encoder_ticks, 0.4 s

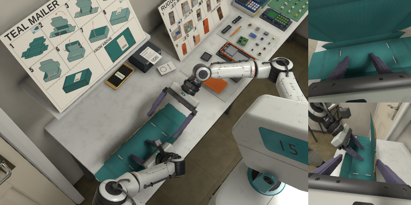R joints 63 49 -72 99 116 -52 -58, 470 -44 928, 2 82 -57, 100 -2 1, 128. L joints 96 17 -128 121 30 -76 124, 484 72 840, 71 -2 -71, -3 -100 0, 80. Torso joints 351. Base. Camera 134 371 2100, 32 -35 -88, -73 -68 0
2764,2605,1231,3173,3368,1458,1388,128,3137,2246,593,3419,2388,1186,3456,80,351,0,0,2048

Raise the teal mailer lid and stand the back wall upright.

2718,2652,1201,3265,3286,1576,1353,128,3133,2246,591,3414,2389,1190,3455,80,351,0,0,2048
